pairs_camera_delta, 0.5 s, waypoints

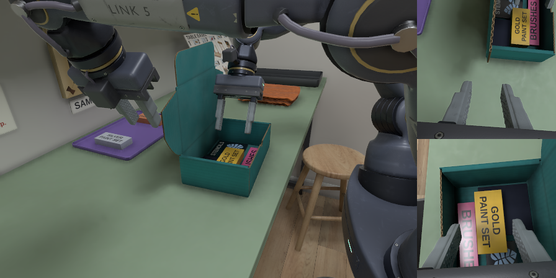R 59 -29 639, -15 99 -2, -93 -13 35, 62. L -111 -36 452, 23 55 80, 93 12 -35, 35. Base. Camera 371, -4 -90 -44

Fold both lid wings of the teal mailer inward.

R: position x=+47 y=-140 z=+110 rotation rx=+11.5 ry=+1.9 rz=-4.5 | L: position x=+0 y=+0 z=+0 | base forward=+0 left=+0 turn_left=+0.0
